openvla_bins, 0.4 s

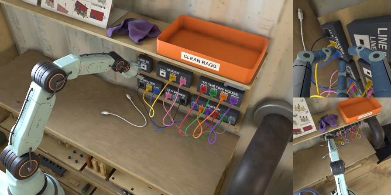R -44 -129 1605, 42 15 90, 88 -33 -35, 28, tips 0 -22 147, 19 11 147, -19 11 147. Base. Camera 1298, 0 -72 -70

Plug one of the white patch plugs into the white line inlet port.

121 129 117 128 128 128 51 128 128 128 128 128 128 128 128 128 128 128 128
